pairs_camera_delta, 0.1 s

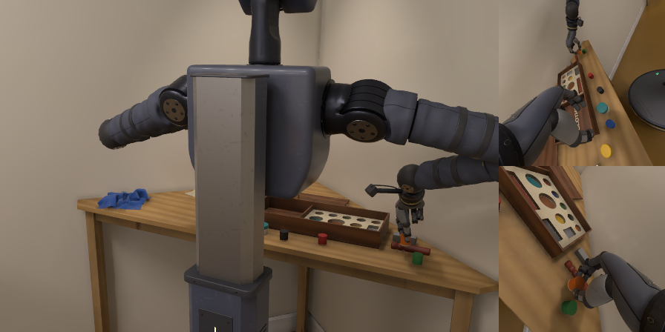R 447 197 1243, 16 97 20, 19 -23 95, 19, tips 15 30 124, 24 65 125, 6 62 125, -10 41 57, -22 42 51. L -24 25 1409, -1 97 24, -96 -8 26, 46, tips 15 -16 124, 23 -77 126, 6 -77 125, -10 -40 66, -21 -39 60. Base. Camera 550, 1 -97 -24

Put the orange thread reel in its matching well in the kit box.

R: position x=+1 y=-25 z=-5 rotation rx=-0.1 ry=+0.0 rz=+0.0 grip=-15 thumb thumb_x=+1 thumb_y=+14 thumb_z=-4 index index_x=-1 index_y=-8 index_z=-2 middle middle_x=+0 middle_y=-7 middle_z=-3 ring ring_x=+0 ring_y=+2 ring_z=-1 little little_x=+1 little_y=-1 little_z=+1 | L: position x=+0 y=+0 z=+0 grip=-1 thumb thumb_x=+0 thumb_y=+0 thumb_z=+0 index index_x=+0 index_y=+0 index_z=+0 middle middle_x=+0 middle_y=+0 middle_z=+0 ring ring_x=+0 ring_y=+0 ring_z=+0 little little_x=+0 little_y=+0 little_z=+0 | base forward=+0 left=+0 turn_left=+0.0
